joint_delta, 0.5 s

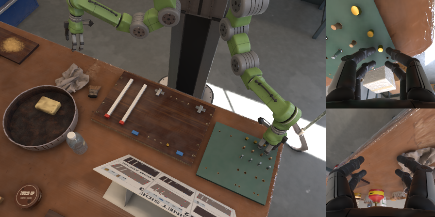R joints 78 -28 71 77 58 -129 -74, 216 -594 95, 24 -24 -94, 68 73 -1, 72, tips 18 -44 146, 18 44 146, -18 44 146, -18 -44 146. L joints 34 -11 67 53 40 -123 -29, 461 471 42, 11 14 -99, -80 60 0, 21, tips 19 18 147, 18 -19 147, -18 -18 147, -18 18 146. Torso joints 650. Base. Camera 983 112 1064, -48 -12 -87, -30 95 3

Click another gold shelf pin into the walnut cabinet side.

R500500500500500500500501t500500500i500500500m500500500r500500500 L499499495503495508497490t500495500i500505500m500505500r500496500 B500500500
